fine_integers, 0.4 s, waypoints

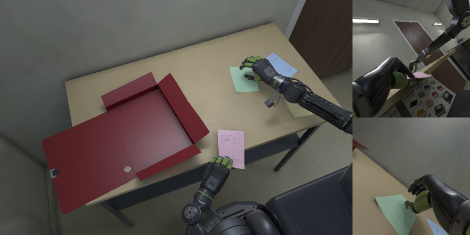R 629 -179 39, 68 24 -69, 64 24 73, 26, tips 15 26 125, 21 67 125, 4 67 125, -12 68 122, -28 70 109. L 301 51 7, 51 -69 -51, -30 41 -86, 0, tips 15 -40 126, 17 -53 126, 6 -43 75, -10 -40 66, -21 -39 60. Base. Camera 48 313 904, 48 -15 -86, -35 -94 -4
62898,-17938,3871,14459,20727,8812,2620,1478,2625,12464,2099,6742,12537,404,6748,12502,-1244,6786,12180,-2764,6969,10898,30062,5093,732,-7812,23606,-13522,0,1468,-4044,12571,1675,-5280,12601,632,-4348,7454,-988,-4017,6590,-2103,-3915,5981,0,0,0

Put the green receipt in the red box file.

62950,-17968,3926,14459,20728,8812,2725,1554,2578,12459,2096,6709,12542,403,6711,12551,-1246,6781,12183,-2759,6955,10896,32870,4037,6732,-7961,23498,-13465,34,1649,-5507,12043,1946,-3812,12081,632,-4348,7154,-988,-4017,6289,-2011,-3918,5631,-24,-37,0
